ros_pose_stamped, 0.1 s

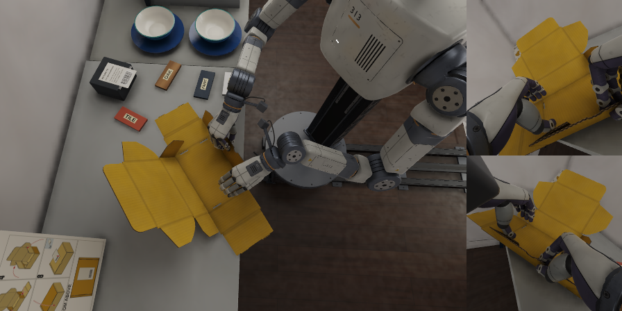R 483 -57 835, 10 34 -93, 97 18 17, 0, tips 16 34 124, 22 47 124, 5 45 123, -13 47 121, -28 49 109. L 533 48 852, 37 -14 -92, -93 1 -37, 58, tips 15 -11 124, 21 -84 125, 4 -84 125, -12 -85 122, -27 -87 109. Base. Camera 662 229 1728, -19 -26 -95, -83 55 1
right_pose: {position: {x: 0.4833, y: -0.0572, z: 0.8349}, orientation: {x: -0.616, y: -0.767, z: -0.167, w: 0.068}}
right_gripper: {position: 0.0000}
right_thumb: {thumb_x: 0.0163, thumb_y: 0.0337, thumb_z: 0.1238}
right_index: {index_x: 0.0217, index_y: 0.0465, index_z: 0.1244}
right_middle: {middle_x: 0.0054, middle_y: 0.0455, middle_z: 0.1226}
right_ring: {ring_x: -0.0129, ring_y: 0.0474, ring_z: 0.1211}
right_little: {little_x: -0.0280, little_y: 0.0490, little_z: 0.1089}
left_pose: {position: {x: 0.5329, y: 0.0480, z: 0.8521}, orientation: {x: -0.679, y: 0.706, z: -0.183, w: 0.084}}
left_gripper: {position: 0.0576}
left_thumb: {thumb_x: 0.0153, thumb_y: -0.0115, thumb_z: 0.1243}
left_index: {index_x: 0.0206, index_y: -0.0841, index_z: 0.1251}
left_middle: {middle_x: 0.0035, middle_y: -0.0841, middle_z: 0.1250}
left_ring: {ring_x: -0.0123, ring_y: -0.0847, ring_z: 0.1219}
left_little: {little_x: -0.0272, little_y: -0.0866, little_z: 0.1093}
base: {forward: 0.0000, left: 0.0000, turn_left: 0.000}

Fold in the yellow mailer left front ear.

right_pose: {position: {x: 0.4850, y: -0.0578, z: 0.8251}, orientation: {x: -0.617, y: -0.767, z: -0.160, w: 0.070}}
right_thumb: {thumb_x: 0.0196, thumb_y: 0.0667, thumb_z: 0.1087}
right_index: {index_x: 0.0180, index_y: 0.0286, index_z: 0.1154}
right_middle: {middle_x: 0.0051, middle_y: 0.0408, middle_z: 0.1203}
right_ring: {ring_x: -0.0129, ring_y: 0.0473, ring_z: 0.1211}
right_little: {little_x: -0.0279, little_y: 0.0490, little_z: 0.1089}
left_pose: {position: {x: 0.5391, y: 0.0571, z: 0.8551}, orientation: {x: -0.677, y: 0.708, z: -0.188, w: 0.079}}
left_gripper: {position: 0.0597}
left_thumb: {thumb_x: 0.0165, thumb_y: -0.0100, thumb_z: 0.1242}
left_index: {index_x: 0.0205, index_y: -0.0842, index_z: 0.1251}
left_middle: {middle_x: 0.0035, middle_y: -0.0843, middle_z: 0.1250}
left_ring: {ring_x: -0.0127, ring_y: -0.0844, ring_z: 0.1219}
base: {forward: 0.0000, left: -0.0001, turn_left: 0.000}
